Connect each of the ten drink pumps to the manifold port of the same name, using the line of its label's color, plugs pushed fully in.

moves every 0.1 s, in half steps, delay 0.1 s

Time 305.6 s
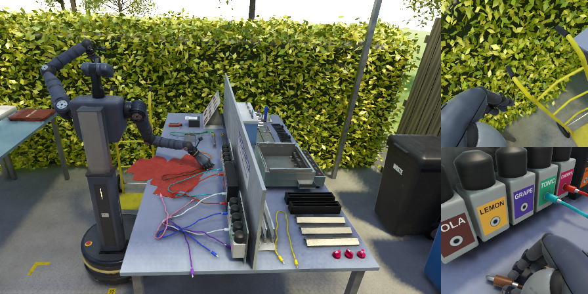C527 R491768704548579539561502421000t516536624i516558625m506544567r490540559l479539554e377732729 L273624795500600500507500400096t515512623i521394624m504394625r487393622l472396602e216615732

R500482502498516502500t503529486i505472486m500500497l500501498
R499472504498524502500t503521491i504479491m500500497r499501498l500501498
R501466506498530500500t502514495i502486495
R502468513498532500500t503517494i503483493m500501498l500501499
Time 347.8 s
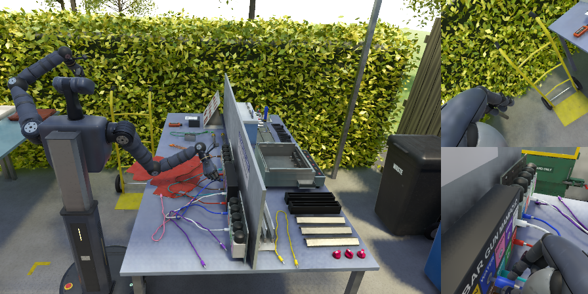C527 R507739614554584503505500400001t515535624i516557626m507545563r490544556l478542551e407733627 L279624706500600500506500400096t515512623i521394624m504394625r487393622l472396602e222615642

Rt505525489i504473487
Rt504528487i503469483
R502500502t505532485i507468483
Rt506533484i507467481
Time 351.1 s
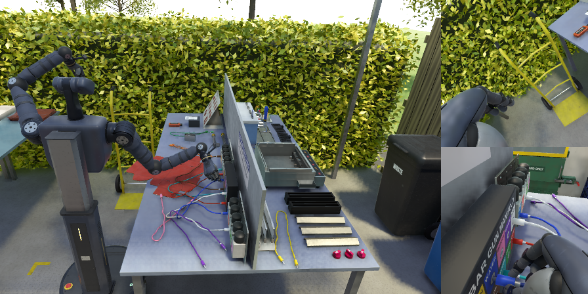C527 R508740615557582497495500400000t513538623i516560625m506544567r490541559l479540554e408732629 L278624706500600500506500400096t515512623i521394624m504394625r487393622l472396602e222615642

R528502513500516498500
R528502513500510498500t507529486m500500497r500501498l500501498
R528502513500504498500
R526504513
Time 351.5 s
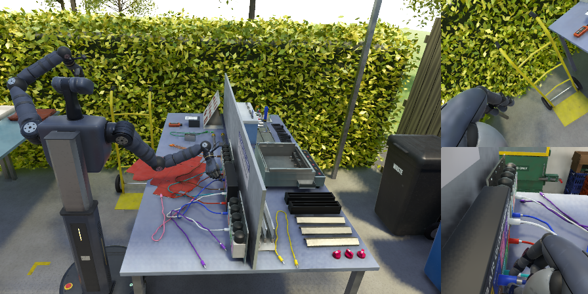C527 R510740616556582490483500401000t511542622i515563625m506544564r490542557l478541552e413728632 L278624705501600500506500400096t515512623i521394624m504394625r487393622l472396602e222615642

Rt508525487m500501499r500501499l500501499
hold
R521506508
hold
R519506507500494498500
R506506499500484498500t508522489i507464484
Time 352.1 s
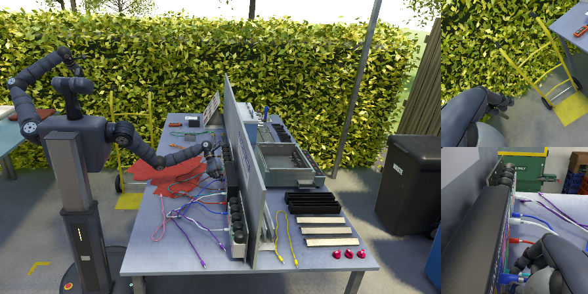C527 R511740617556583490482499402000t510544621i515565626m506545563r490543556l478542551e414727633 L278624705501600500506500400096t515512623i521394624m504394625r487393622l472396602e222615642

R495506493500474498500
R495506493i507466485
R500506498500492500500i506468486
R508504503502498500500t504524488i506470487
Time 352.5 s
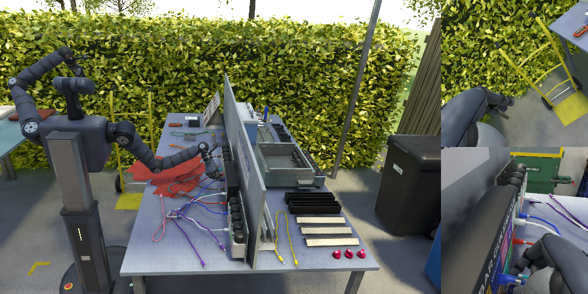C527 R510740616557582496494499400000t513541622i515563625m506545563r490543556l478542551e409730630 L279624706500600500506500400096t515512623i521394624m504394625r487393622l472396602e222615642

R513504504502502500500t504525488
R513506504500502500500t504525487
R511506504
Ri506469486
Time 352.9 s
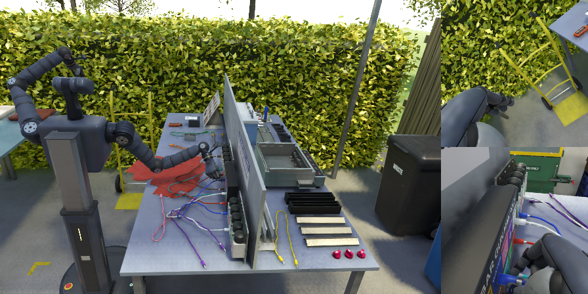C527 R510740616557582496493500400000t512541622i515563626m506545563r490543556l478542551e410730630 L278624705500600500507500400096t515512623i521394624m504394625r487393622l472396602e222615642

hold
Rt503518492i504476491
R508504499500494500500t501506498i501492498
R505504495500488500500t500499500i500501500
R503504492500486500500t500498500i500502500
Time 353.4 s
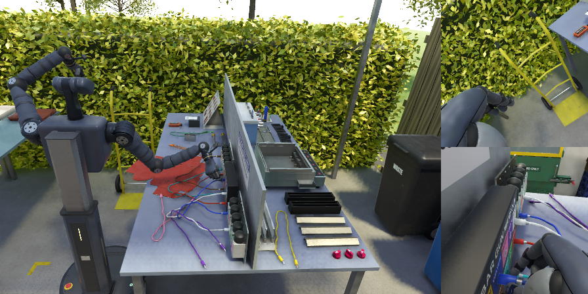C527 R510740616557582496494500400000t512541622i515563626m506545563r490543556l478542551e410730630 L278624706500600500506500400096t515512623i521394624m504394625r487393622l472396602e222615642

R499502492500488500500t500498500i500503500
R497502491500492500500t500498500i500503500
R499502494i500502500
Rt500500499i500499500
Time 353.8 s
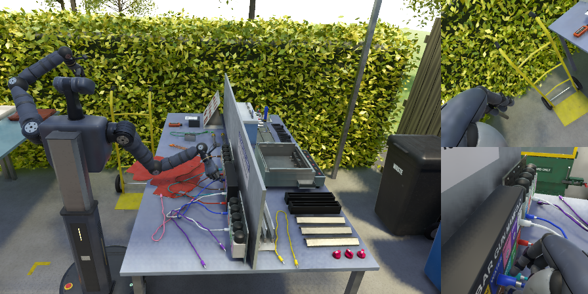C527 R510740615557582501503500400004t512536623i515567626m506545563r490543556l478542551e408732628 L279624706500600500507500400096t515512623i521394624m504394625r487393622l472396602e222615642

hold
R498498500i500499500
R484486497t499502499
R466470496t499503499e484508499
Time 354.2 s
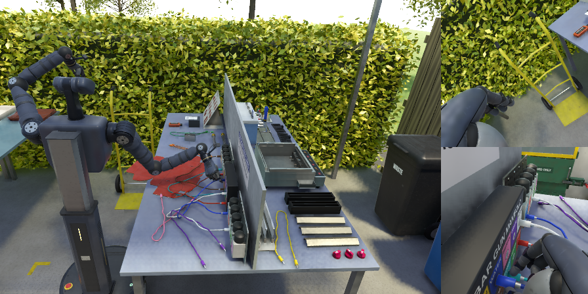C527 R510740615557582501503500400006t513535622i515566626m506545563r490543556l478542551e408732628 L279624706500600500506500400096t515512623i521394624m504394625r487393622l472396602e222615642

R451462487502506502500e482508501
R441466476501514504500t501496502i500499500m500499505r500498503l500499501
R438474461501522506500t502494502m500499504r500498506l501498505
R436482448501530508500t503493502m500498505r500499505l500498504e483494526
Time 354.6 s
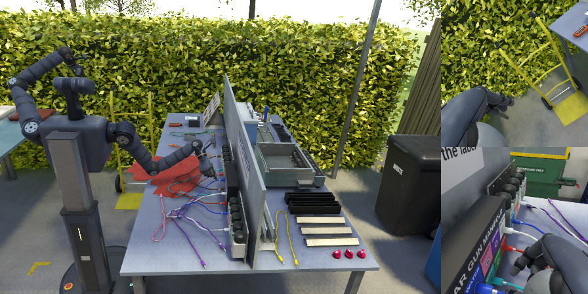C527 R502734612556583500500500400003t512537622i515566626m506545563r490543556l478542551e404734628 L279624706500600500506500400096t515512623i521394624m504394625r487393622l472396602e222616642

R433484442502534511500m500500506r500499503l501498506e481480553
R431488441502534511500t501497501m500500504r500500502e483472562
R429496439502534513500m500501504r500500502l501499504e488472555
R430506433504532515500r500500502e495478538
